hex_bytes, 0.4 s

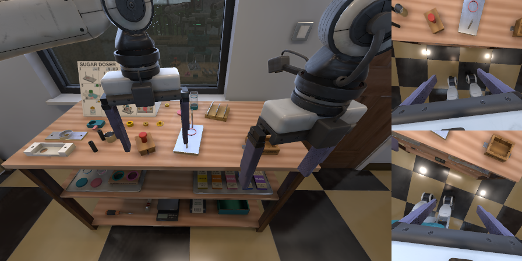R 165 269 186, 0 100 0, 98 0 20, 128. L -95 257 273, 0 100 0, 98 0 20, 128. Base. Head -11 39. Camera 501, 0 63 77, 100 0 0

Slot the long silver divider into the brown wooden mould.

80080080080080080000080080080080080080000081C8007B9800800
